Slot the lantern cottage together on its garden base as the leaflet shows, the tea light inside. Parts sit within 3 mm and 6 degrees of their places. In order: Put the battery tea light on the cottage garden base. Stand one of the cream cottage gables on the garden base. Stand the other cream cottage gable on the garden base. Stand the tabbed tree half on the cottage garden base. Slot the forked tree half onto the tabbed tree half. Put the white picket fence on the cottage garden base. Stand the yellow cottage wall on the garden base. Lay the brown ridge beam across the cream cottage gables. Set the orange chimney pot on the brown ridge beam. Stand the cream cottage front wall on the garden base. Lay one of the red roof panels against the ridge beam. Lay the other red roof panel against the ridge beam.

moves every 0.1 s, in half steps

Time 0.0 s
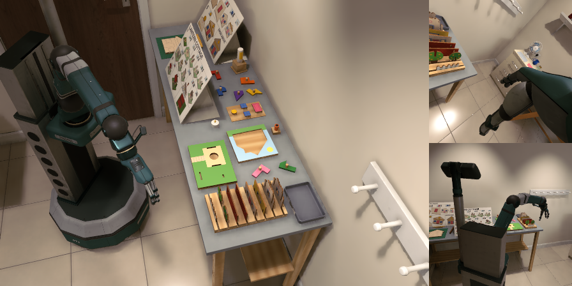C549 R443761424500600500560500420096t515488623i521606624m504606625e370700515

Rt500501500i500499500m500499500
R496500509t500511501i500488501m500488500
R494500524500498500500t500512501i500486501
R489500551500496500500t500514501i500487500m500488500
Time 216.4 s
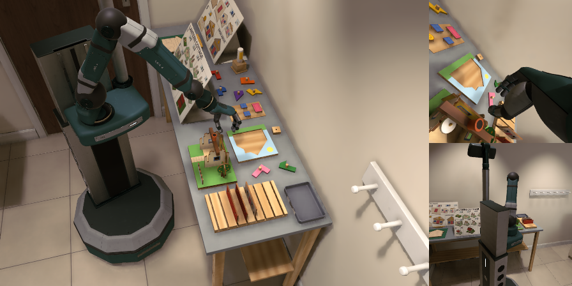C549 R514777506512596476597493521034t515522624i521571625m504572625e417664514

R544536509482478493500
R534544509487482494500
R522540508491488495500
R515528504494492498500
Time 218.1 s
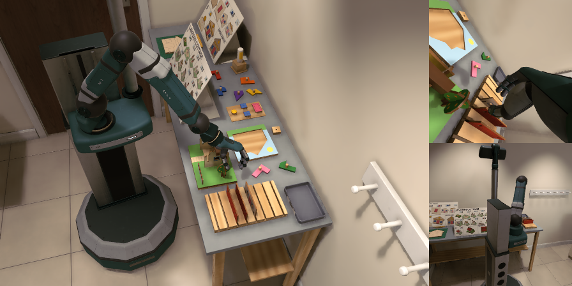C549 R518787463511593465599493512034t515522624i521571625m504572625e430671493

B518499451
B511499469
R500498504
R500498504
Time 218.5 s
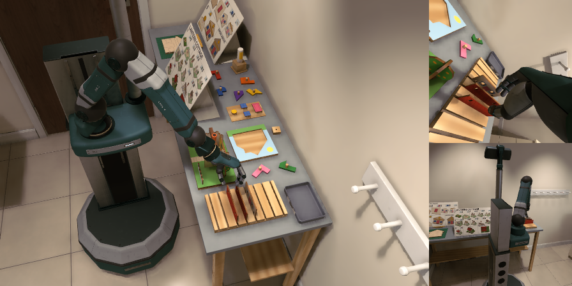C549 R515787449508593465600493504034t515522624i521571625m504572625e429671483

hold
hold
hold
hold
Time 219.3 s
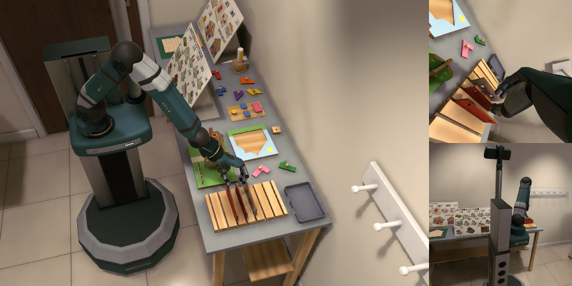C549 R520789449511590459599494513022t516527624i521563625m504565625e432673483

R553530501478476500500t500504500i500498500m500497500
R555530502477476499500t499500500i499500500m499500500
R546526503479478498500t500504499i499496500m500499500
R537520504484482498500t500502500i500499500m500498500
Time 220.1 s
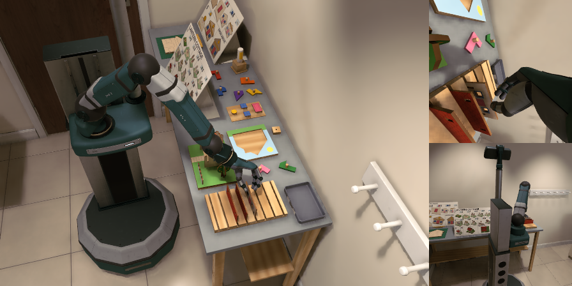C549 R534796449521581445594498534013t516533623i521560625m504562625e444683482

Rt500508498m500497499
R500500500500500500500
hold
Rt500493502i500505501m500502501
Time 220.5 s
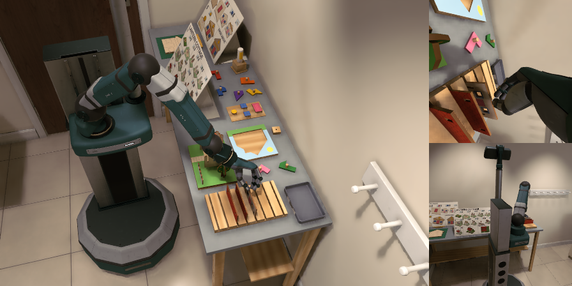C549 R534796449521581445594498534004t516539622i521557624m504560624e444683482

Ri500505502
hold
hold
R500508500
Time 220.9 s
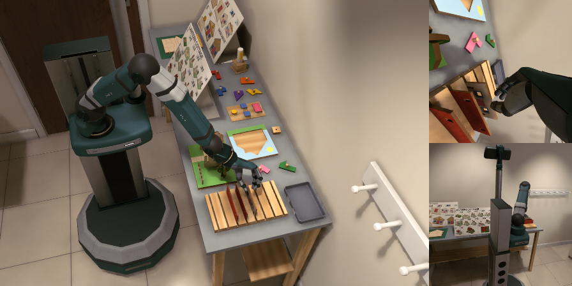C549 R534796449521581445594498534014t515532624i521562626m504562625e444683482

R500518500
R498526499
R498528499
R500522500
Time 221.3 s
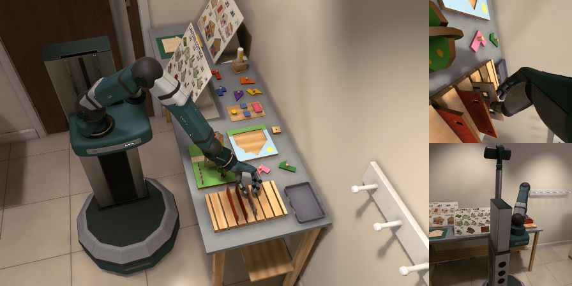C549 R534802449521581445594498534015t515532624i521562626m504562625e446686481

R500516500
hold
hold
hold
Rt500504501i500494500m500496501
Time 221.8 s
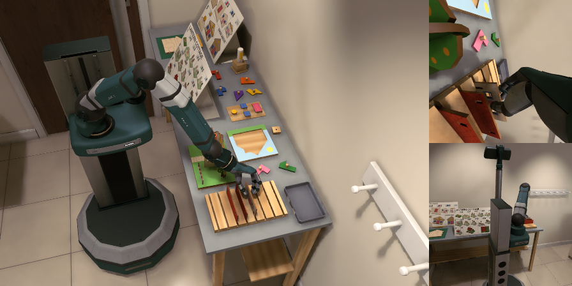C549 R534803449521581445594498534014t515532624i521561626m504562625e447687481

hold
Rt500505500i500493499m500495500
Rt500506499i500493499m500494499
Rt499506500m500494500
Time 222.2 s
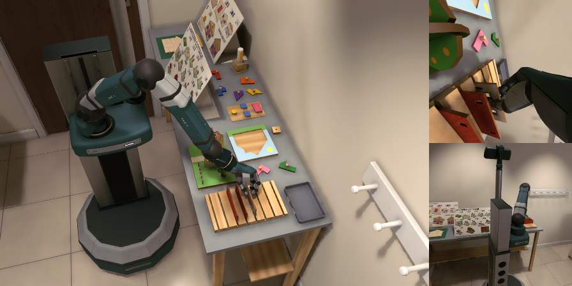C549 R534803449521581445594498534002t516537625i521554626m504555625e447687481

Rt499500500i500500499m500495500
Rt500507498i500494498m500499499
Rt502521491i499486494m501496496
Rt504533484i498478490m501492495
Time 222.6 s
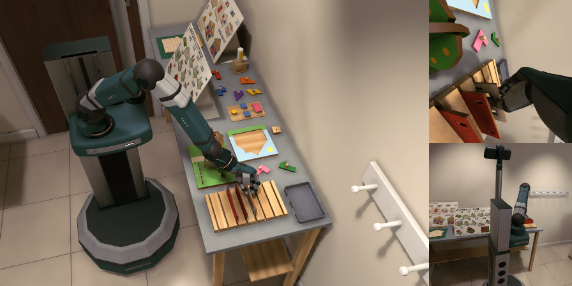C549 R534803449521581445594498534000t515539624i522553626m504553625e447687481

Rt505534482i497476488m501490495
R500494500i497475487m500489494
R500480500
R499466502
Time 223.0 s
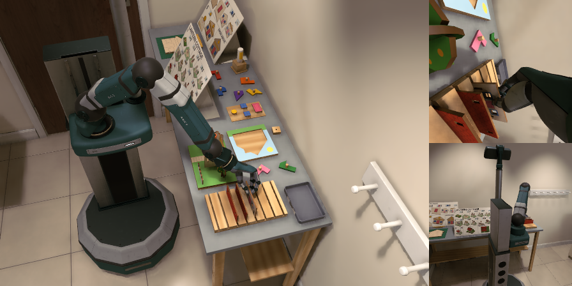C549 R534801449521581445594498534000t516539624i522553626m504553624e446686481

R499454502
R498440499
R498420499
R492406499
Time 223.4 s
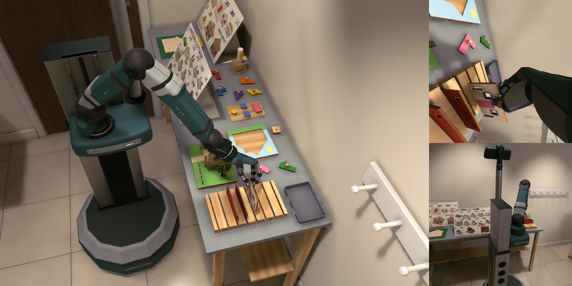C549 R534787449521581445594498534000t516539624i522553626m503553624e440679483

R484404502
R478414502
R478432502
R483450500
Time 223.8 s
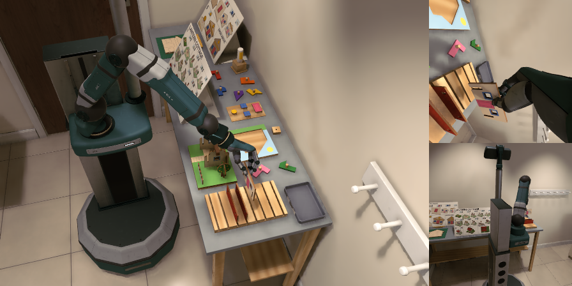C549 R529770450521581445594498534000t516539624i522553626m503553624e429670486

R488468497
R493482497
R496494499
R500498500500500500500
hold
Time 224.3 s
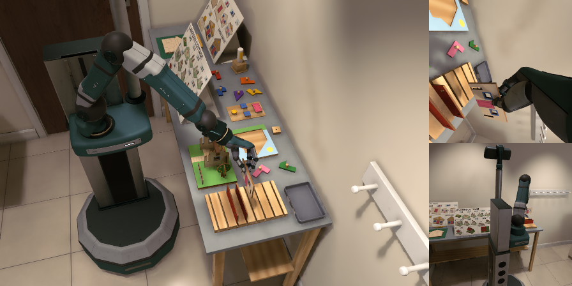C549 R528767449521581445594499533000t516539624i522553626m503553624e425668487

hold
Rt506533483m501490495
hold
Rt505533483
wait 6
B497500500
B487500500
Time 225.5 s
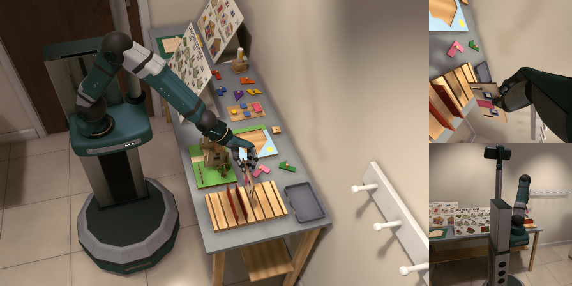C549 R528767450521581445594498534000t516539624i522553626m503553625e425668488

B472500498
B458501493
B447501490
B440501492
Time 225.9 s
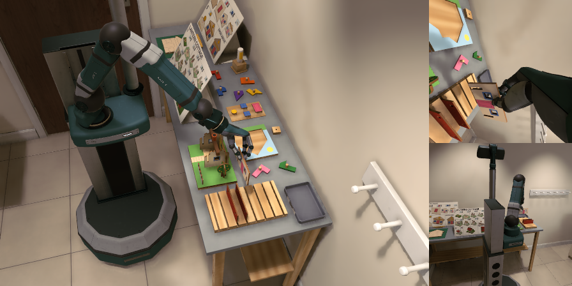C549 R524767466521581445594498534000t516539624i522553626m503553625e421668503

B438502493
B439502492
B443502495
B452502497
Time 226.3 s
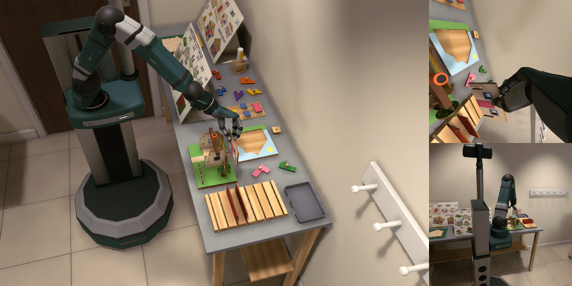C549 R516767488521581445594498533000t516539624i522553626m503553625e413668526

B464502498
B478502500
hold
hold
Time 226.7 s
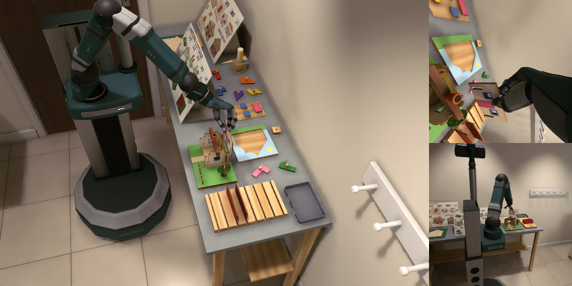C549 R512767498521581444594498533000t516539624i522553626m503553625e409668536

hold
hold
hold
hold
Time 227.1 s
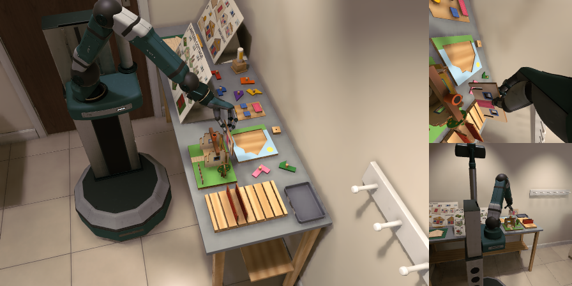C549 R512767498521581445594499533000t516539624i522553626m503553625e409668536

hold
hold
R488492504 B500500500
R475482510
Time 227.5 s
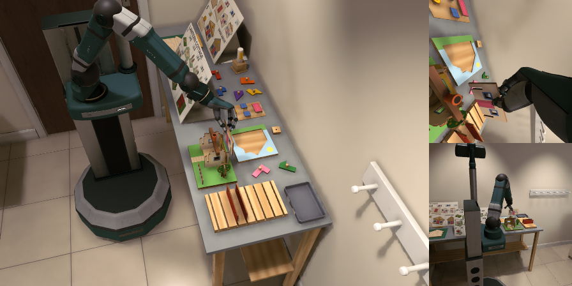C549 R512767498521581445594499533000t516539624i522553626m503553625e409668536

R456468515503502499500
R438462521
R424476524503502499500
R422502525503502499500
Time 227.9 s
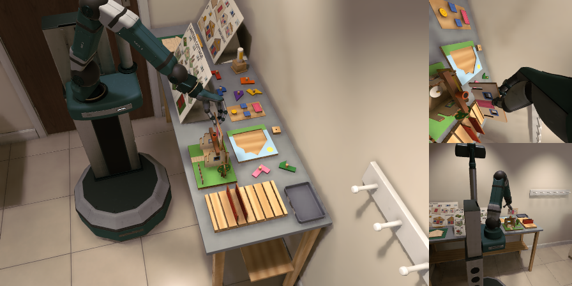C549 R500760502521581445595497532000t516539624i522553626m503553625e397662540

R439542519
R461572513502502501500
R478576507
R486562503
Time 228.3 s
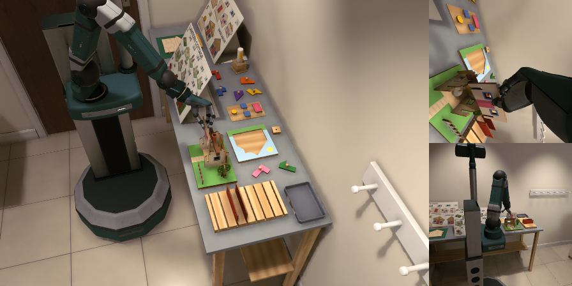C549 R491772505521582446595496531000t516539624i522553626m503553625e397662540

R490542503
R497526501
R500512500
R500504500
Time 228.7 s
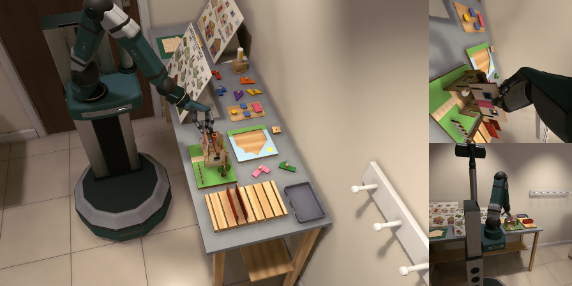C549 R490778506521582446595496531000t516539624i522553626m503553625e402664538

hold
hold
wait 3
R500502500
R500504500
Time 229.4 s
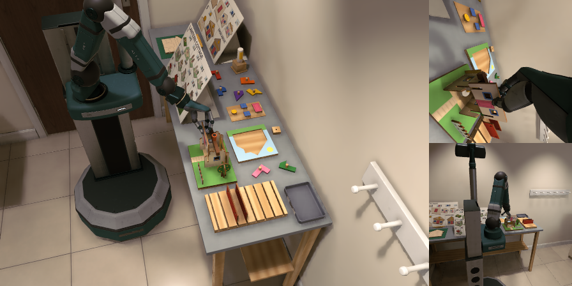C549 R490779506521582446595496531000t516539624i522553626m503553625e402664538

R500506500501500498500
R500506500
R499506502
R500506500
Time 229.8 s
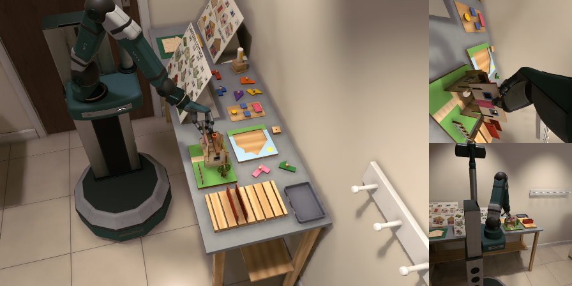C549 R490780506521582446595496531000t516539624i522553626m503553625e403665538

R498508499
R498508499
R498508499
R500508500
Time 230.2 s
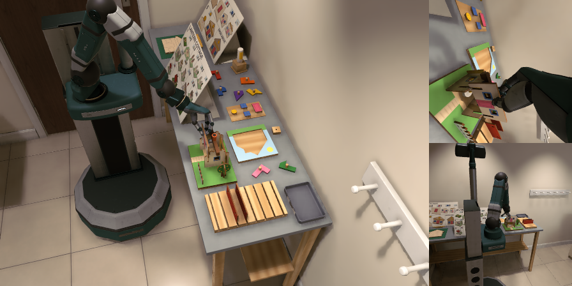C549 R489782506521582446595496531000t516539624i522553626m503553625e404665538

R500508500
R500508500
R500508500
R500510500
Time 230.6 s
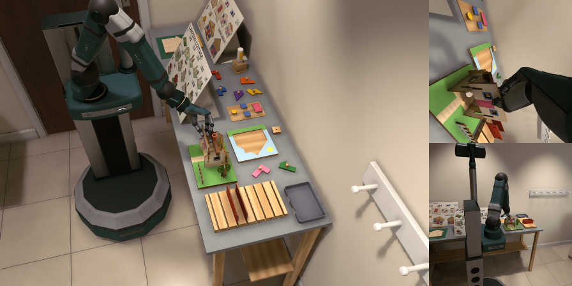C549 R490784506521582446595496531000t516539624i522553626m503553625e406666537

R500512500
R500512500
R500510500
R498510499
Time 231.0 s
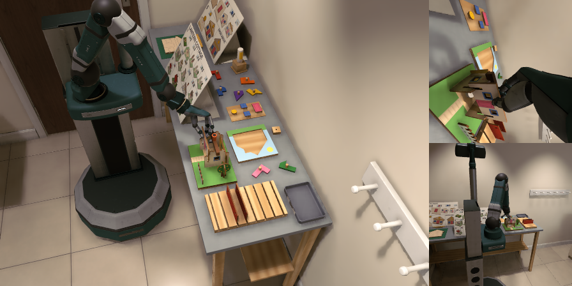C549 R490786506521582446595496531000t516539624i522553626m503553625e408667537

R498512499
R500512500
R500510500
R500510500500500500500
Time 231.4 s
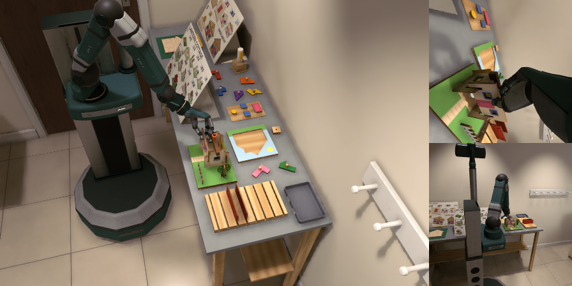C549 R490788506521582446595496531000t516539624i522553626m503553625e409668536

R498508499
hold
R500502500
hold
R500500500
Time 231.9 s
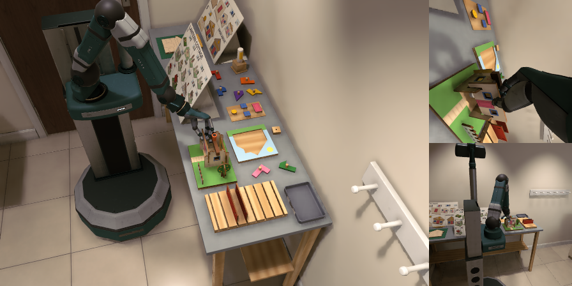C549 R490789506521582446595496531000t516539624i522553626m503553625e411669536

hold
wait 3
R498502499
R498506499
R498506499
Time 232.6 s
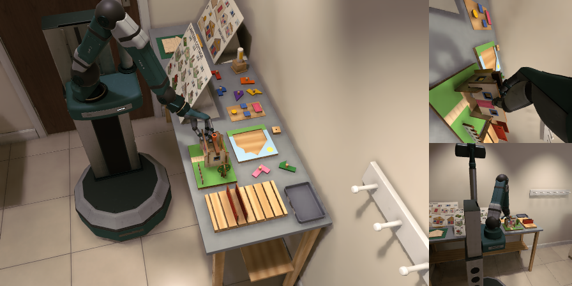C549 R489790506521582446595496531000t516539624i522553626m503553625e411669535

R500506500
R500506500
R500506500
R500506500
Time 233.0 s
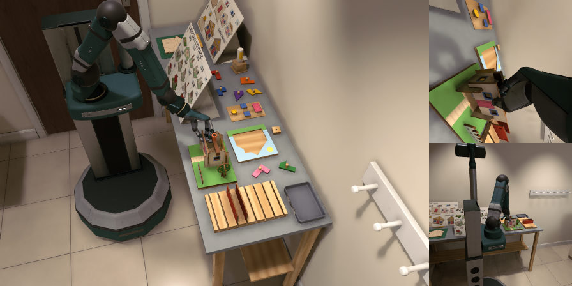C549 R489791506521582446595496531000t516539624i522553626m503553625e412670535

R500504500
hold
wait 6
Rt500503499i499497499m501499500
Rt500504499
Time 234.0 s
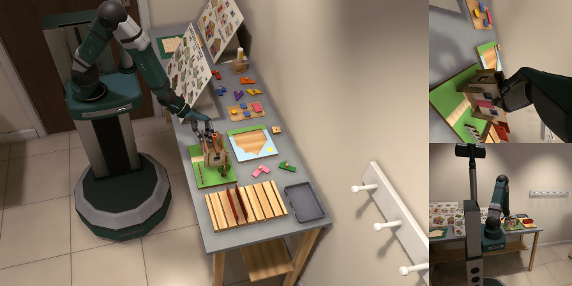C549 R489792506521582446595496531000t516539624i521553626m503553625e412670535

hold
R498500499501502498500
R498502499502502494500
R498506499502504490500
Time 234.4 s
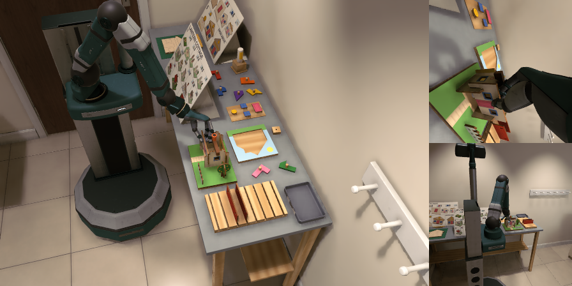C549 R489792506522582447595494530001t515537625i521554626m504554625e413670535

R498508499501506485500
R498510499503508482500
R498512499505508481500
R498512499508508484500
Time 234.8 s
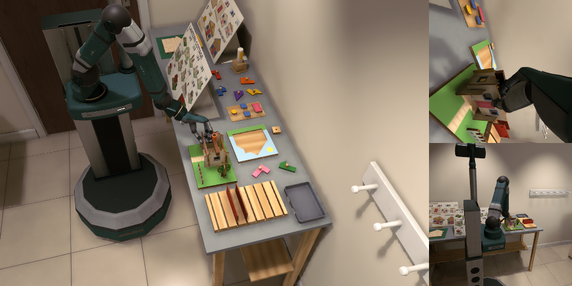C549 R489794506529580448595482525001t515537625i521554626m503554626e416673533

R501510498511510487500
R499510497514512491500
R499510497516512491500
R499512497518512492500
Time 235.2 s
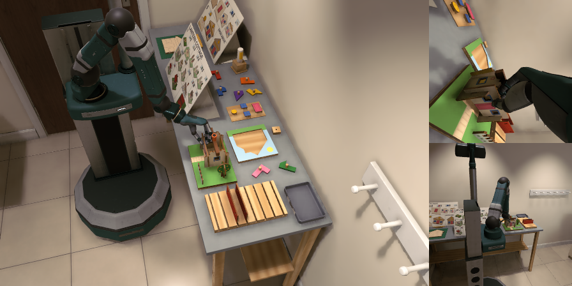C549 R489796506531583453595473515002t514538625i521553626m503556626e419675532

R501512498520514493500
R501510498520514493500t503506498i500498499
R499510497517512489500
R497512497513512488500
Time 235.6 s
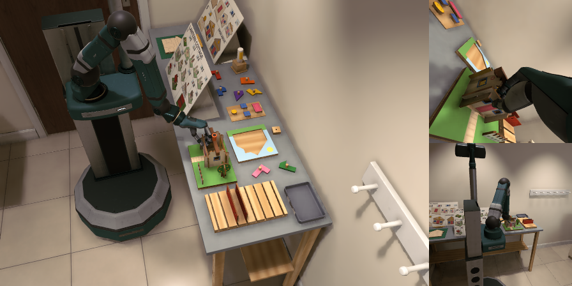C549 R489798506532586461594466502002t514537624i521552625m503557627e421677531

R497512497510508487500
R498510499506506485500
R498508499503504486500
R498506499502502490500
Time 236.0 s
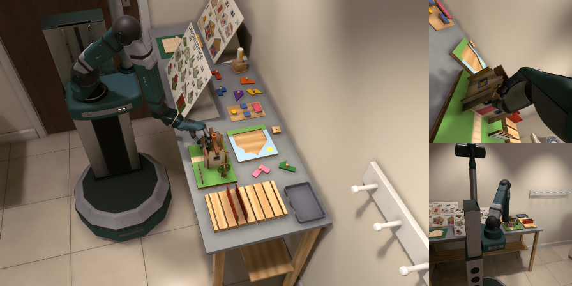C549 R489800506539585464590457496003t513537624i521552625m503558627e424680529

hold
hold
R499502497500500500500
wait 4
Rt502503500i500499500m500497499
Rt500499500i500499500m500499500
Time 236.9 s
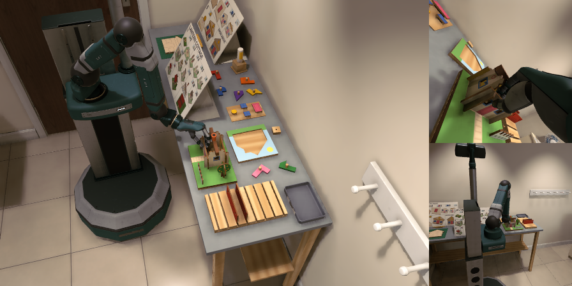C549 R489800506540584464589455495003t513537624i521553625m503559627e425681528

Rt500498500i500502500m500502500
Rt500496500i500504500m500504500
Rt501490500i500516501m500511499
Rt502490500i500512500m501509498
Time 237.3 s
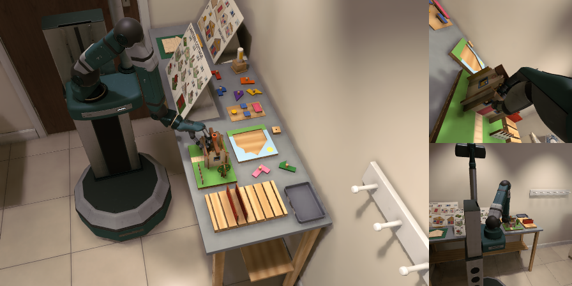C549 R489801505540584464589455495014t513532625i521559626m503564627e425681528

Rt502495500m501504499
Rm501499499
Ri500501500
hold
